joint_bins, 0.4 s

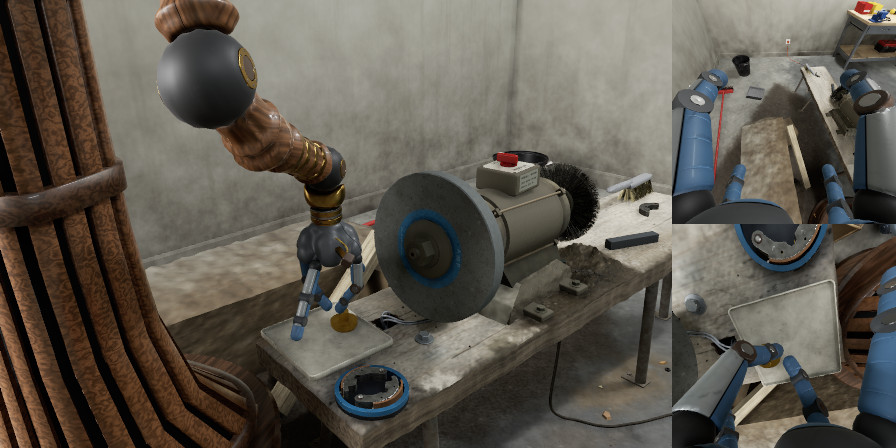R joints -36 -34 24 96 14 -65 -81, 267 -335 93, 1 0 -100, -2 100 0, 7, tips 0 -15 179, 145 0 158, 0 12 179, -142 0 161. L joints 80 31 -74 134 57 -75 128, 641 196 726, 66 -56 -50, -13 -74 66, 195, tips 0 110 179, 110 0 179, 0 -110 179, -110 0 179. Torso joints 418. Base. Camera -607 -815 655, 82 44 -36, 45 -89 -6

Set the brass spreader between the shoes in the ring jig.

127 130 129 127 128 127 128 13 128 124 127 128 128 128 128 134 128 128 128 128 128 128 128 128 128 128 128 255 128 128 128 128 128 128 128 128 128 128 128 128 128 128 128 128
